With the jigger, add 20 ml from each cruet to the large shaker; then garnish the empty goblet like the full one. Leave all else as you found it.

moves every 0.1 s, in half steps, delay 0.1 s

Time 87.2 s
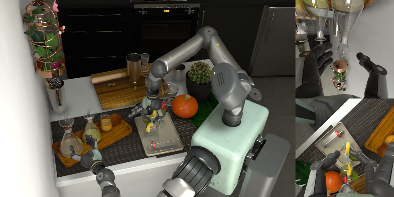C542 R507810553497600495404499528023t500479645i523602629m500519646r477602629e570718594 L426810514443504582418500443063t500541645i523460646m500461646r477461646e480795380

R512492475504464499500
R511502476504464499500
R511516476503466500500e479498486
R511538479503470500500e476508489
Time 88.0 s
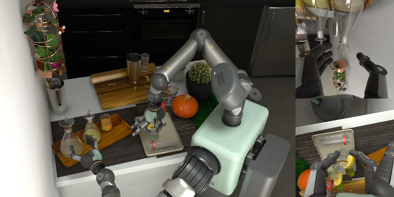C542 R510820544500600500402500481023t500479645i523602629m500519646r477602629e562720589 L426810513443504582418500443063t500541645i523460646m500461646r477461646e480795380

R504538502
R503522500
R503508500
hold
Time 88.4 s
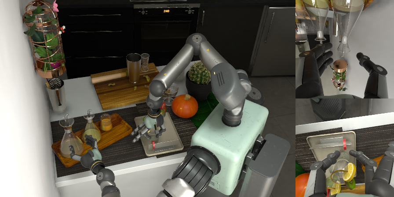C542 R511828544500600500402500478023t500479645i523602629m500519646r477602629e559725589 L426810514443504582418500443063t500541645i523460646m500461646r477461646e480795380

hold
hold
R503514500500496500500
R503530500500492503500e492510497
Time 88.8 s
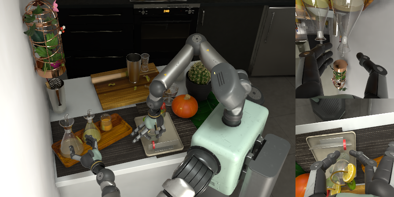C542 R511829544500600500402500478023t500479645i523602629m500519646r477602629e559725589 L426810513443504582418500443063t500541645i523460646m500461646r477461646e480795380

R503536500500494503500e490516498
R503530500500496500500
R504524499
R504516499
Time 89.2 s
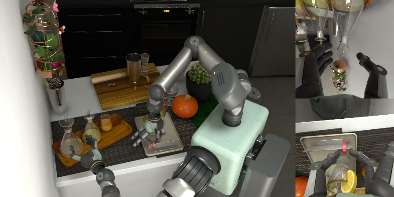C542 R510836543500600500403500474023t500479645i523602629m500519646r477602629e557728589 L426810513443504582418500443063t500541645i523460646m500461646r477461646e480795380

R503506500
hold
R503500500
Rt500502500m500499500
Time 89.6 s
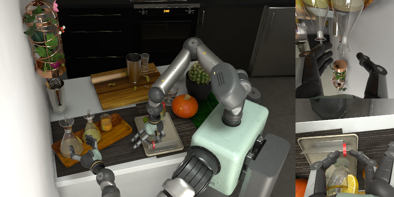C542 R511838543500600500403500474023t500479645i523602629m500519646r477602629e556730589 L426810513443504582418500443063t500541645i523460646m500461646r477461646e480795380

Rt500505500m500495500
hold
Rt500505500m500495500
Rt500505500m500495500
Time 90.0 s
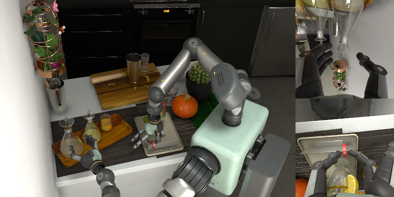C542 R511838543500600500403500474016t500482645i523602629m500516647r477602629e556730589 L426810513443504582418500443063t500541645i523460646m500461646r477461646e480795380

Rt500505500m500495500
Rt500505500m500495500
Rt500505500m500495500
Rt500501499m500498499
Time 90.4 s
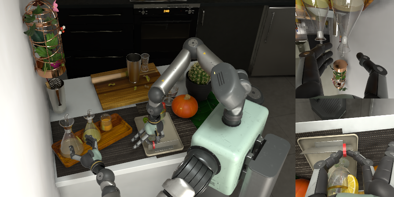C542 R511838543500600500403500474006t500487645i523602629m500511647r477602629e556730589 L426810513443504582418500443063t500541645i523460646m500461646r477461646e480795380

Rt500504498i500498501m500493497r500498502
R503496500t500506497i500494505m500490495r500494505
R503488500i500494505r500494505
R504476502i500494505r500494505
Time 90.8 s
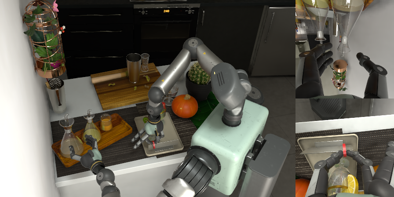C542 R511838543500600500403500474004t500489645i523600631m500510646r477600631e556730589 L426810513443504582418500443063t500541645i523460646m500461646r477461646e480795380

R504460502t500506498i500494505r500494505
R506450503500502500500i500493505r500494505
R516448512500508500500i500493505r500494504
R530450521500514500500
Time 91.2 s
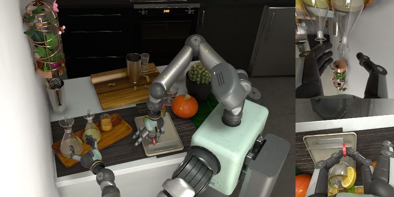C542 R511830544500600500403500474003t500489645i523593637m500509646r477593637e559726589 L426810513443504582418500443063t500541645i523460646m500461646r477461646e480795380

R545458532500522500500i500495503r500497502e556474525
R554464540500528500500i500497502r500496503
R550466546500532500500
R536468545500532500500i500498501r500499501
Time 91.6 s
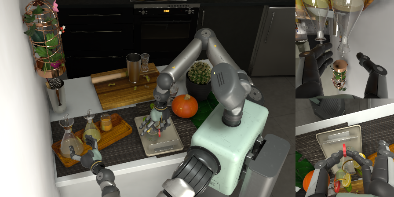C542 R519821550499600500401499490003t500489645i523587641m500509646r477588640e571720595 L426810513443504582418500443063t500541645i523460646m500461646r477461646e480795380

R519468545500534500500i500499500r500502499
R502470544501536499500
R485472543500538497500i500498501
R473472544500538500500i500496502e504486496
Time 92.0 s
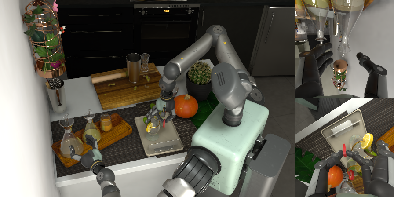C542 R524814560499600500401499516003t500489645i523585642m500509646r477588641e582719599 L427810514443504582418500443063t500541645i523460646m500461646r477461646e480795380

R468474545500538500500e498480491
R470476541501536499500e493472487
R476486533503528500500i500498501e489482488
R483498523501520501500e489498494
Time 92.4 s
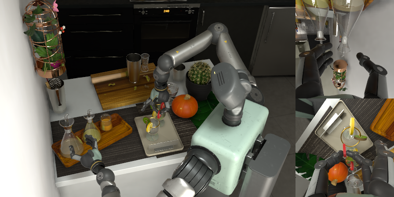C542 R517809569500600500410500543003t500489645i523581644m500509646r477589640e582715597 L426810514443504582418500443063t500541645i523460646m500461646r477461646e480795380

R492514512500512500500e490510501
R500522506e489512502
R501516501
R503506500
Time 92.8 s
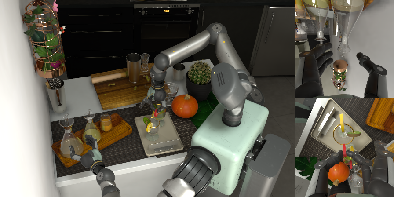C542 R515811573500600500414500552003t500489645i523580644m500509646r477589640e580715597 L426810514443504582418500443063t500541645i523460646m500461646r477461646e480795380

R503502497
hold
hold
R503498500
